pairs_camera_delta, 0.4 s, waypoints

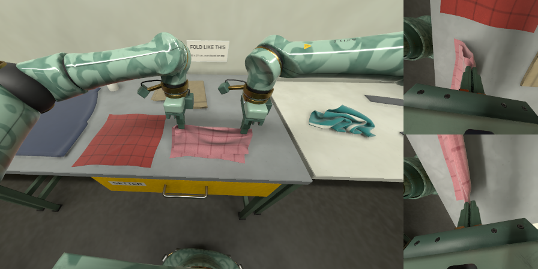R 139 -17 443, 0 66 75, 10 -75 66, 2. L -68 -34 456, 1 66 75, 8 -75 66, 2. Base. Head 6 49. Camera 1275, 0 -66 -75

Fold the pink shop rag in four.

R: position x=+0 y=-19 z=-27 rotation rx=-0.1 ry=+0.1 rz=+0.0 grip=-2 | L: position x=+0 y=-20 z=-28 rotation rx=-0.1 ry=-0.2 rz=+0.0 grip=-2 | base forward=+0 left=+0 turn_left=+0.0
